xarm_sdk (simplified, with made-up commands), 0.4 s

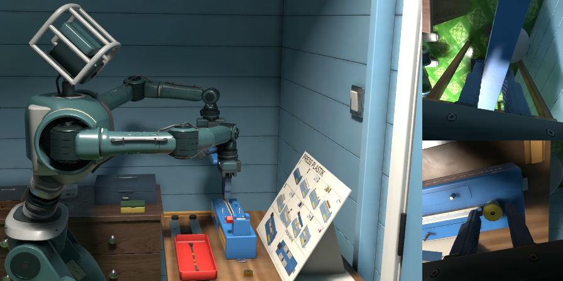R 526 45 902, 0 0 -100, -2 100 0, 34. L 519 406 972, 0 -1 -100, 100 -1 0, 25. Base. Camera 230 -1763 1477, 13 97 -21, 99 -13 2
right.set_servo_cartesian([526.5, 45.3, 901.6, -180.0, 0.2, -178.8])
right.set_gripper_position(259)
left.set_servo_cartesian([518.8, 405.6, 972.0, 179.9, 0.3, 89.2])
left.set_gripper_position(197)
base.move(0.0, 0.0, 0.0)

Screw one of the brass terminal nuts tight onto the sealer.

right.set_servo_cartesian([526.4, 45.5, 901.6, -179.6, -0.1, -150.3])
right.set_gripper_position(0)
left.set_servo_cartesian([518.7, 405.5, 973.1, 179.8, 0.3, 89.2])
left.set_gripper_position(1)
base.move(-0.2, 0.0, 0.0)
